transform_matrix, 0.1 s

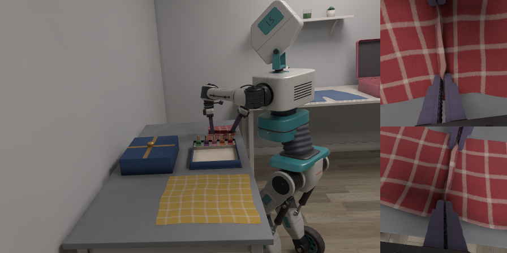R 464 -68 23, 33 33 -88, 71 -70 0, 2. L 567 25 19, -4 -5 -100, -71 70 0, 6. Base. Camera -792 1341 648, 74 -61 -29, -65 -75 -8
right matrix: 0.621 0.711 0.330 0.464 0.628 -0.703 0.333 -0.068 0.469 0.000 -0.883 0.023; gripper: 0.002
left matrix: -0.700 -0.713 -0.045 0.567 -0.711 0.702 -0.049 0.025 0.066 -0.003 -0.998 0.019; gripper: 0.006
base: 0.000 0.000 0.000

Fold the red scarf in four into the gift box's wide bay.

right matrix: 0.621 0.712 0.328 0.463 0.629 -0.703 0.332 -0.067 0.467 0.000 -0.884 0.034; gripper: 0.000
left matrix: -0.700 -0.713 -0.045 0.567 -0.711 0.702 -0.049 0.025 0.066 -0.002 -0.998 0.030; gripper: 0.007
